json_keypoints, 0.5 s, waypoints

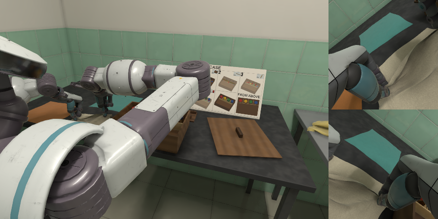R 731 82 855, 1 0 -100, 100 1 1, 0, tips 21 47 154, 25 65 155, 9 56 78. L 734 266 801, 1 0 -100, -99 15 -1, 0, tips 22 -45 153, 25 -65 155, 9 -54 81. Base. Camera -124 -430 1334, 88 20 -43, 23 -97 3
{"right": {"points": [729.9, 81.8, 974.9, 721.3, 81.7, 854.8, 741.3, 81.9, 855.0], "thumb": [21.2, 46.8, 154.5], "index": [24.9, 65.0, 155.2], "middle": [8.9, 55.9, 78.4]}, "left": {"points": [732.5, 266.3, 920.9, 723.6, 267.8, 800.8, 743.4, 264.7, 801.0], "thumb": [21.8, -45.3, 153.5], "index": [25.5, -64.9, 155.2], "middle": [8.7, -53.6, 81.3]}, "base": [0.0, 0.0, 0.000]}

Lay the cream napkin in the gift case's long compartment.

{"right": {"points": [730.8, 81.2, 973.8, 721.6, 81.9, 853.8, 741.6, 82.2, 853.9], "thumb": [22.3, 58.0, 151.4], "index": [26.4, 55.4, 152.3], "middle": [8.9, 55.3, 78.6]}, "left": {"points": [732.2, 268.2, 932.9, 723.1, 269.8, 812.9, 743.0, 266.7, 813.0], "thumb": [22.4, -54.7, 150.8], "index": [26.8, -55.8, 152.4], "middle": [8.7, -55.2, 78.7]}, "base": [0.1, -0.3, 0.000]}
